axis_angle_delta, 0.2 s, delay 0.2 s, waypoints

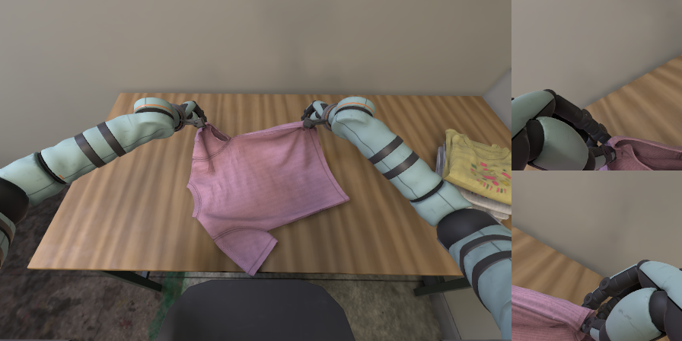R 589 -145 137, 20 31 -93, 98 -11 18, 0, tips 12 38 102, 22 44 104, 4 47 104. L 588 154 136, 19 -31 -93, -98 -10 -17, 0, tips 15 -37 103, 19 -47 106, 4 -43 104. Base. Head 0 52. Camera 104 0 616, 56 0 -83, 0 -100 0

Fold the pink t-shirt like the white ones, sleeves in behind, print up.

right position: 0.7 0.0 -0.6; rotation: 0.06 0.60 0.80 0.5; thumb: 0.4 2.0 -1.1; index: -0.5 -1.3 -0.7; middle: 0.0 -0.6 -0.3
left position: 0.8 -0.1 -0.6; rotation: -0.51 0.68 -0.53 0.6; thumb: 0.1 -2.2 -1.2; index: -0.4 2.1 -1.0; middle: 0.0 0.6 -0.3
base: 0.1 0.0 0.0
head: -0.1 0.0
